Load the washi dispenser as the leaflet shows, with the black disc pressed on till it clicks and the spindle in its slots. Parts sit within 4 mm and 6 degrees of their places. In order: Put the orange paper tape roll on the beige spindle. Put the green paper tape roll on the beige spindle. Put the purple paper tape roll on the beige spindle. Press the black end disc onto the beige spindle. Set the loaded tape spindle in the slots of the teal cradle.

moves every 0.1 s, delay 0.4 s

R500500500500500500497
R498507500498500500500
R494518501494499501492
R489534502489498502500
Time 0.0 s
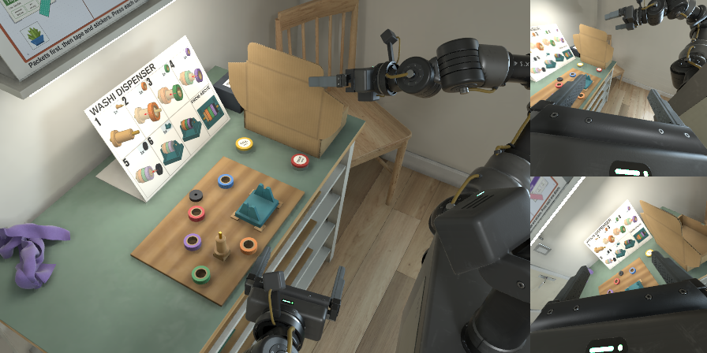C546 R536669486425541552565539565110e650641454 L518672368529524593595501470110e454668261

R484546503485498502495
R481555501483497502500
R478558497483496501495
R475557491484494500500
R473555486485493498495
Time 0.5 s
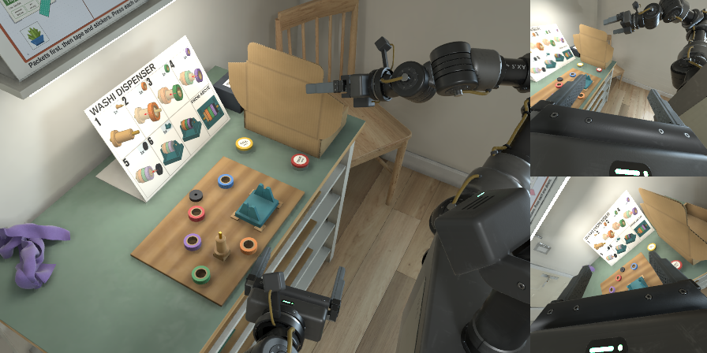C546 R533677486423544547564545562097e648645457 L518672368529524593595501470110e454668261

R471553480486492497500
R470551476488491495495
R469549471490490494500
R469546468492490492494
R470544465494489491500
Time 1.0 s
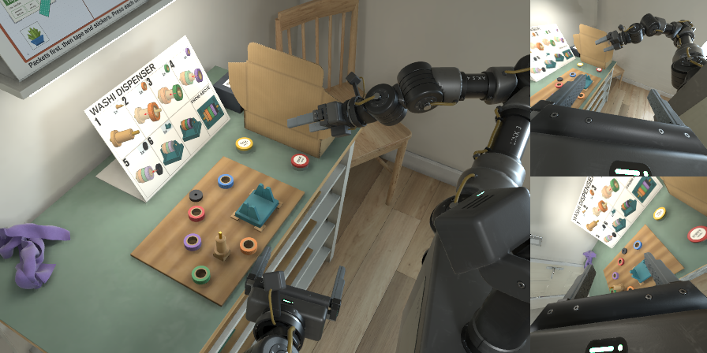C546 R522703483420554527559561553087e640659468 L518672368529524593595501470110e454668261

R471542462496488489494
R473540460499487488500
R474538460501486486495
R477535463504487485500
R481531466506487484496e430531501
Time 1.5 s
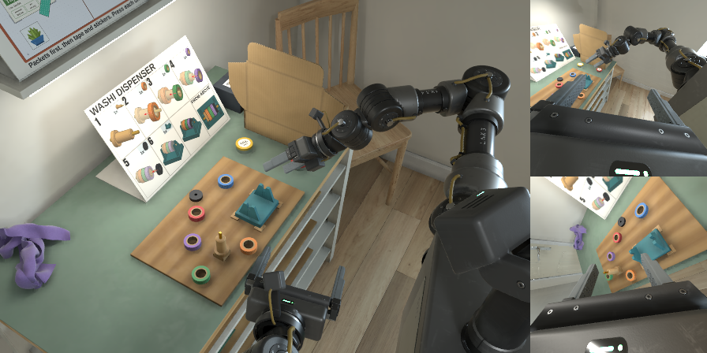C546 R507726468425566506558561554071e622673480 L518672368529525593595501470110e454668261

R485527471508488484500e432517497
R488523477510489484500e435504495
R491519483512491484500e438496493
R493516488513491485500e444485492
R495514493513492485500e449472491
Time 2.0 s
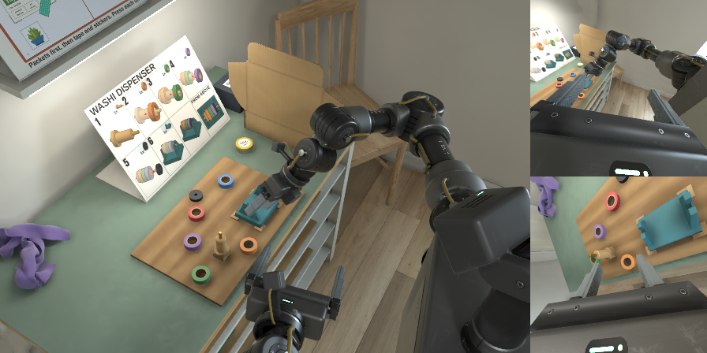C546 R496743451442581494557545569061e592694484 L517672369529525593595501470110e454668261

R497513497514492486500e451464488
R498514500513494488500e458467488
R499518500510495490500e468481489
R499520501506497494500e480493492
R500517500503498497500e489498495
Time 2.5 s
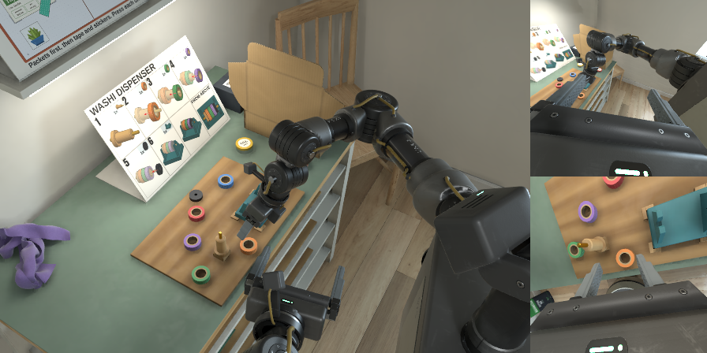C546 R493752444464593504553517583061e565690480 L518672368529524593595501470110e454668261

R501512501e497499499
R500506499e498496500
Re499496500
Re498493500
R501500500
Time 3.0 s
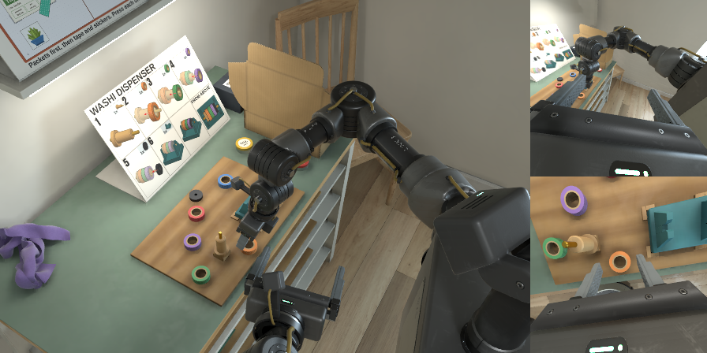C546 R492759445474596514548500587061e551682476 L517672368529524593595501470110e454668261

hold
hold
hold
R500501500
R500509500e498499500
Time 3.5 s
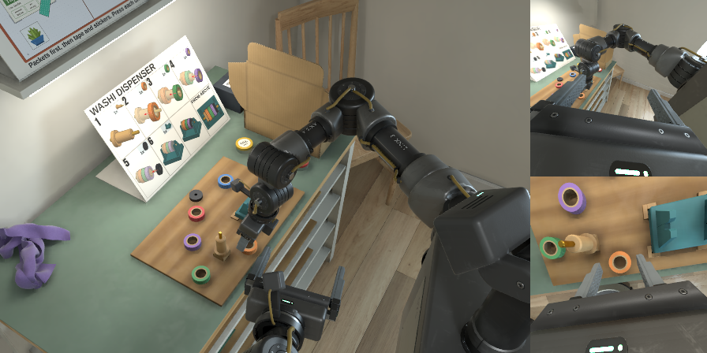C546 R492760445474596514548500587061e550679476 L518672368529524593595501470110e454668261

R501517500e498501499
R501520500e497502499
R501518500e499507500
R501511500
hold
hold
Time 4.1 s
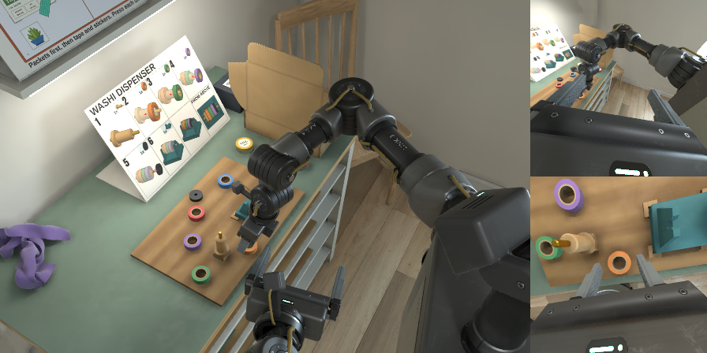C546 R492763445474596514548500587061e550679476 L518672368529524593595501470110e454668261

R500500500500501500476
hold
R500500500500500500500
hold
hold
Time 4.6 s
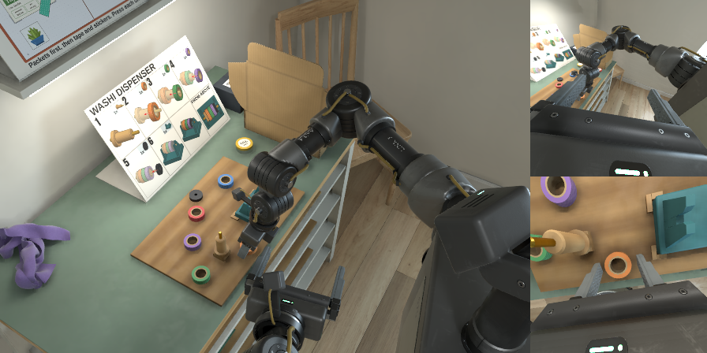C546 R492768445474596514548500588061e550681475 L518672368529524593595501470110e454668261

R500500500500500500492
hold
hold
R500489500
R499476499500499500500e500480500 Le500501500
R496460498500497500500e499460498
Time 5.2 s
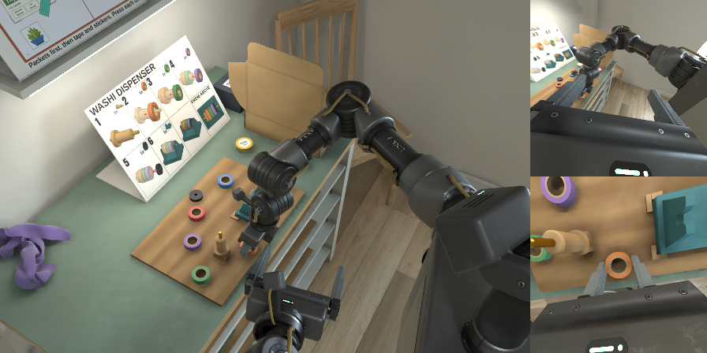C546 R492768445474596514549500587044e550681475 L518672368529524593595501470110e454668261

R492452496500496500500e497453495
R481450493500496500500e489451488
R470455491500496499500e481458483
R461465489500496499500e474468479
R461478488500496500500e473481479
R474500491500497500500e480499487
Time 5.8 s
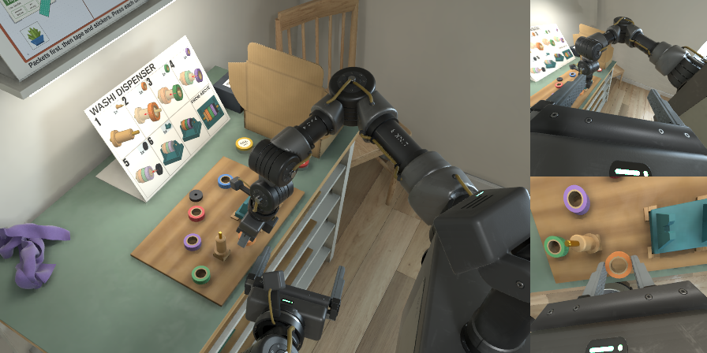C546 R491756444473595513546500589044e550670475 L518672368529524593595501470110e454669261

R488517496500498501500
R499523500
R501517501
R500508500
R500504500
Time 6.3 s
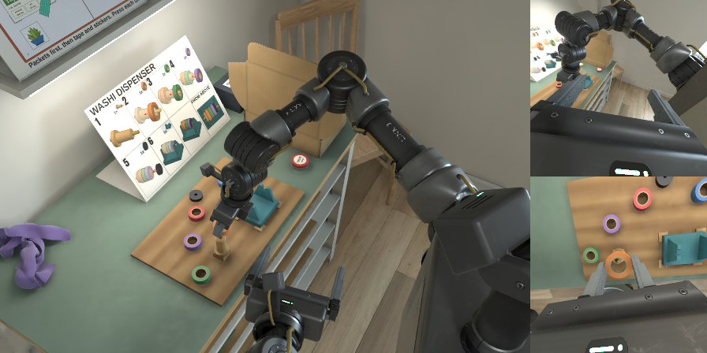C546 R476742439474596512541500591044e540657466 L517672368529524593595501470110e454669261

hold
hold
hold
hold
hold
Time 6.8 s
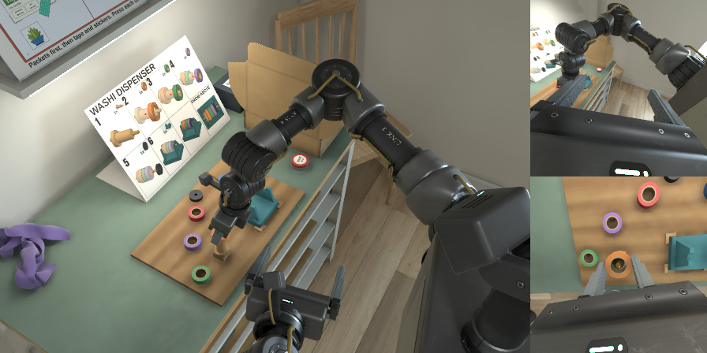C546 R475749439473596511540500592044e538662467 L518672368529524593595501470110e454669261

R500502499
R500506499
R500510500
R500514500
R500518500
R500521500
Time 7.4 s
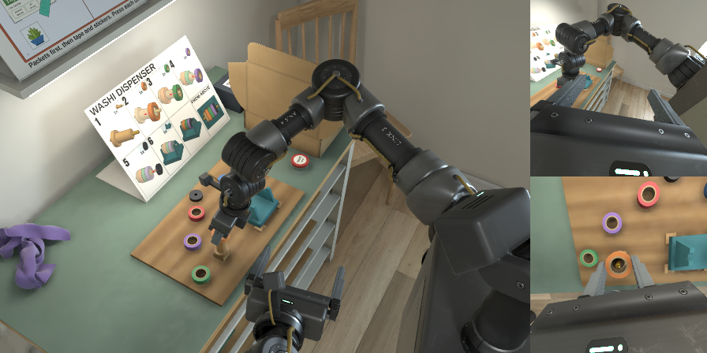C546 R476749439473596511540500592044e538662467 L518672368529524593595501470110e454669261

R500521500
R500519500
R500513499500499500500
R500507500500499500519
hold
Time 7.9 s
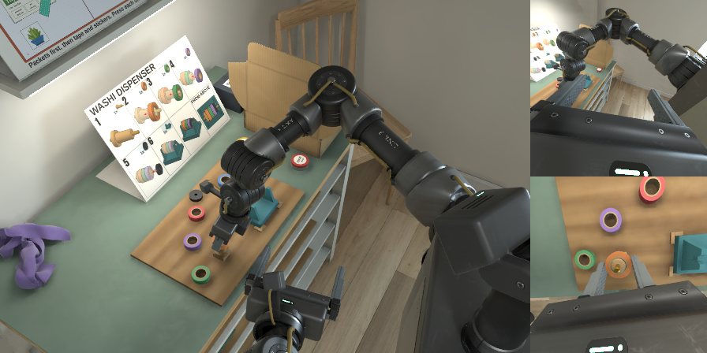C546 R476756439473596511540500592044e537667467 L518672368529524593595501470110e454669261

hold
hold
hold
hold
R500489500500501500500
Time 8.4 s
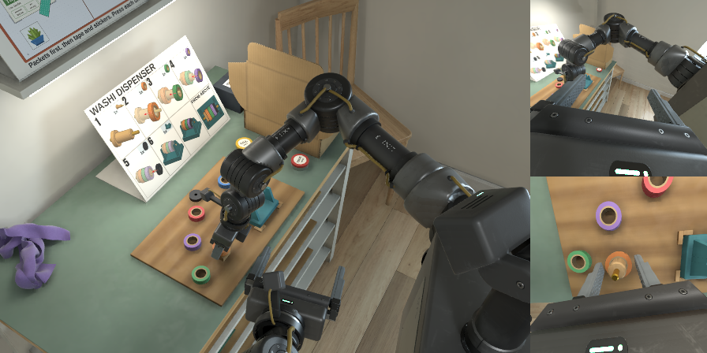C546 R475762439473596511539500592062e536670467 L518672368529524593595501470110e454669261

R500477499500502500500
R499461498500503500500e501473496
R497454494500503500500e499468493
R488454484501503500500
R480463472500504500500
R473483463500504499500
R471502461500505499500
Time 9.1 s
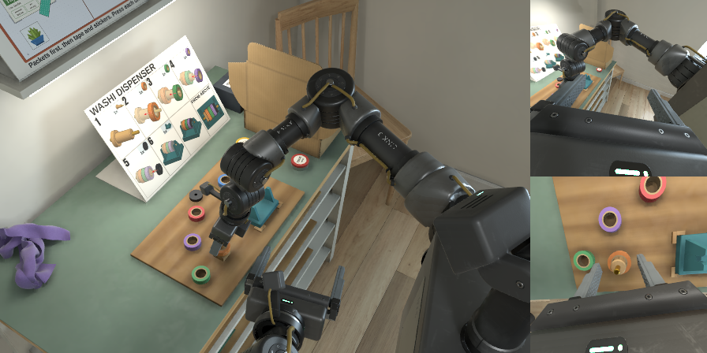C546 R475755439473596512541501591063e537666467 L518672369529524593595501470110e454669261

R480526471500504499500
R490541486500504500500
R498544497
R500537501500501501500e493520497
R500524500e497512499
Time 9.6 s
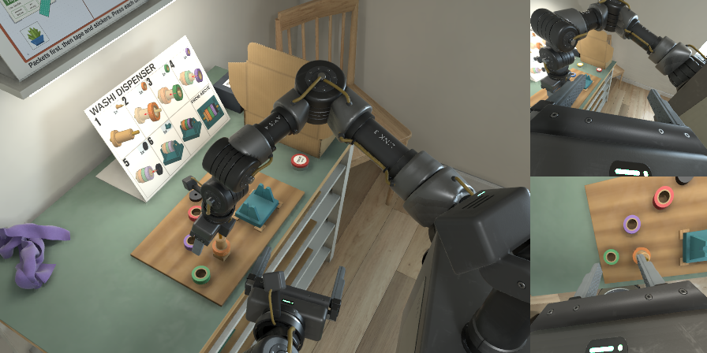C546 R466742426474596514547500588063e526657456 L518672368529524593595501470110e454669261

R501515499e498508499
R500506499e500505501
R500503500e500504501
R500501501e500503501
Re500501500
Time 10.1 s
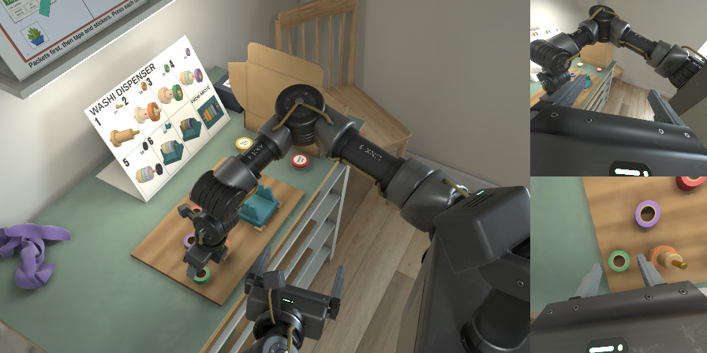C546 R464759423475596515550500587063e520667452 L518672369529525593595501470110e454669261

hold
hold
hold
hold
R500508499
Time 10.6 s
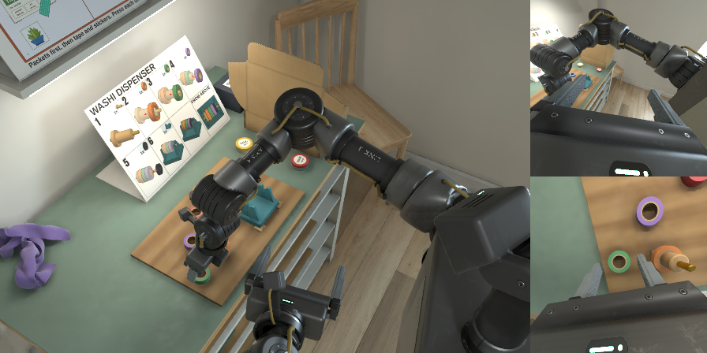C546 R464761423475596514550500587063e520669452 L518672368529524593595501470110e454669261

R500517499
R500521499
R499518500
R500511499
hold
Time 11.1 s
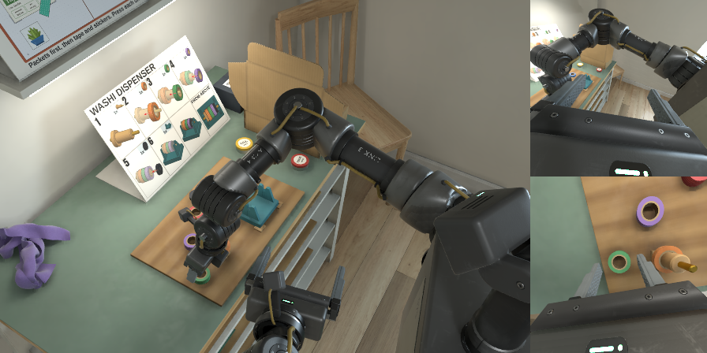C546 R464762423475596514550500587063e520669452 L518672368529524593595501470110e454669261

hold
R500500500500501500474
hold
hold
hold
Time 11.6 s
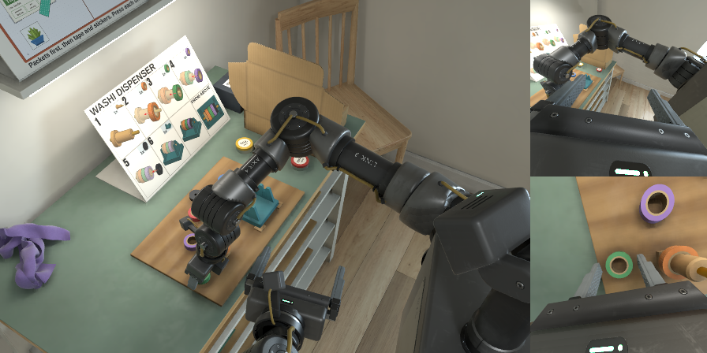C546 R464768422475596514550500587063e519674451 L518672368529524593595501470110e454669261

hold
hold
hold
R500500500500500500492
hold
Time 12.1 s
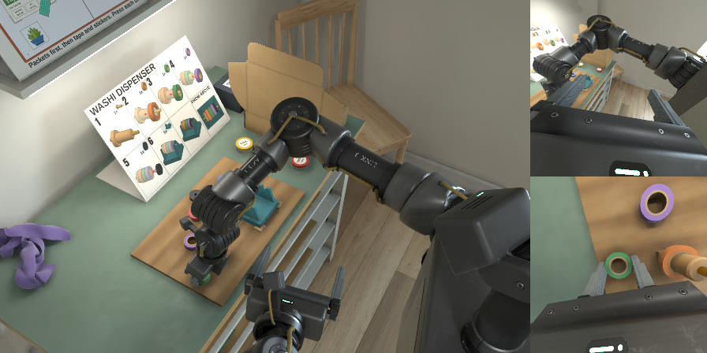C546 R463768423475596515551500586044e518674451 L518672368529524593595501470110e454669261

hold
R500488500500499500500
R500476500500498500500
R500460500500497500500
R503453502500496500500
R509450512500495500500
R517456524500495500500e529469521
R525469535500495499500
R528484539500495499500
R524502532
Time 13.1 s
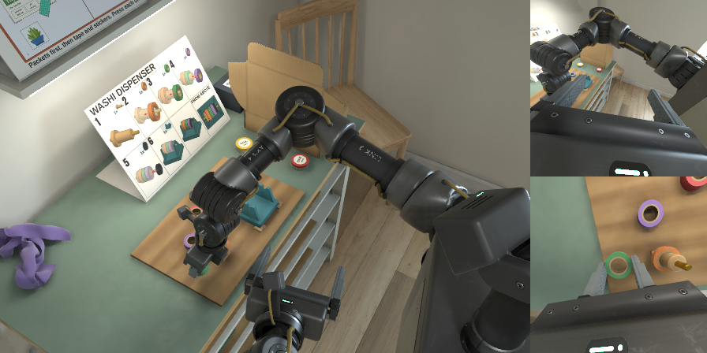C546 R464756423474596514548500588044e521666452 L517672368529524593595501470110e454669261

R515514520500498500500
R506518509
R501513503
R500507500
hold
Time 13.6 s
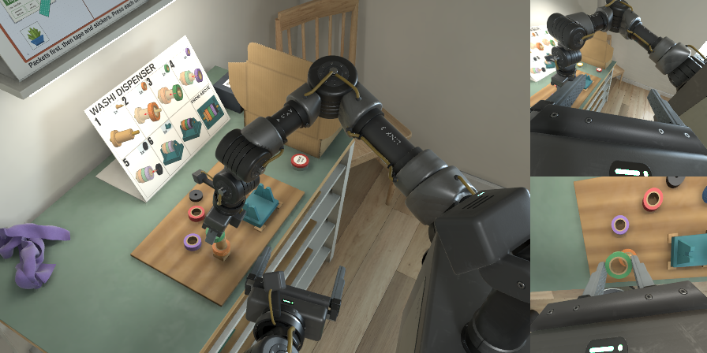C546 R474744437473596512540500591044e537658465 L518672368529524593595501470110e454669261

R501501500
R500501500500499500500
hold
hold
hold
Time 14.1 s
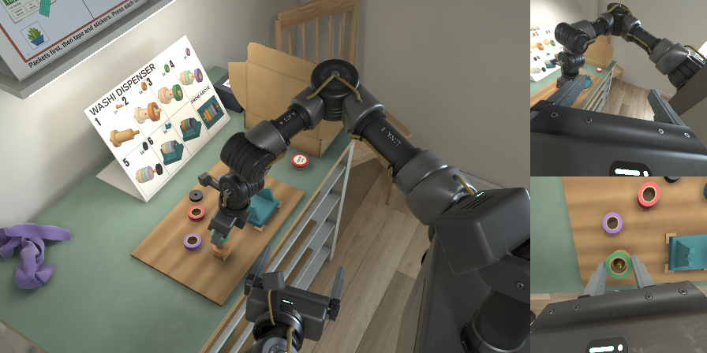C546 R475749439473596512540500592044e538662467 L518672368529524593595501470110e454669261

R500502500
R500506500
R500511500
R500514500
R500517500
R499518500
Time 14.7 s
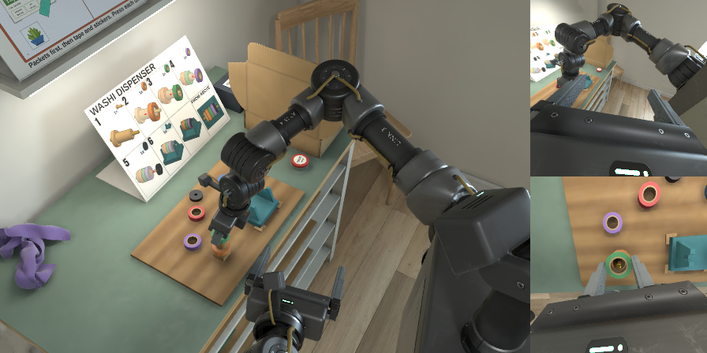C546 R475750439473596511539500592044e538662467 L518672368529524593595501470110e454669261

R500514500
R500508500500500500520
hold
R500501499
hold
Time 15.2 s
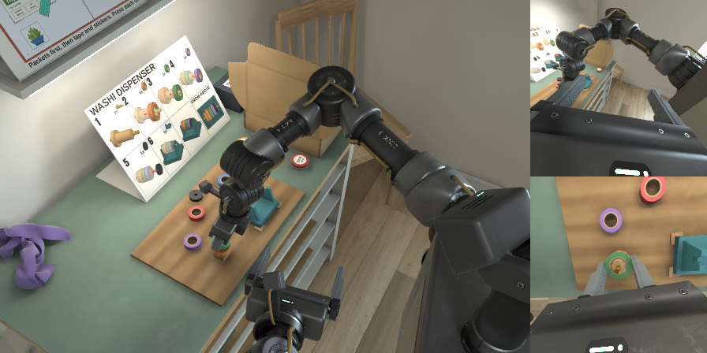C546 R475756439473596511539500592044e537667467 L518672368529524593595501470110e454669261

hold
hold
R490498504
R479497509499500498500
R465495515498500497497e481495485
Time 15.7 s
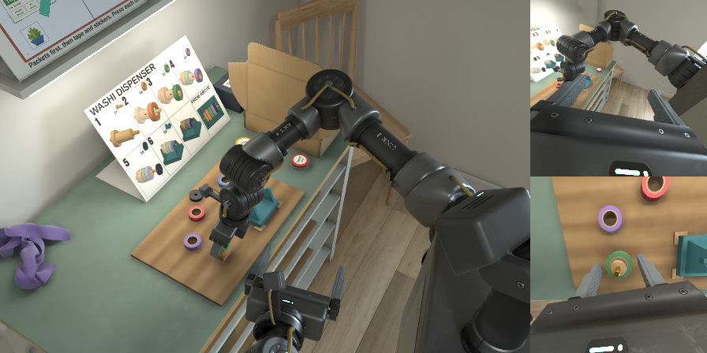C546 R475759439473596511539500592064e536668467 L518672368529524593595501470110e454669261

R459495518498500496500
R461499516499500497500
R470505513499500497500
R484510507
R493509504
R499507500
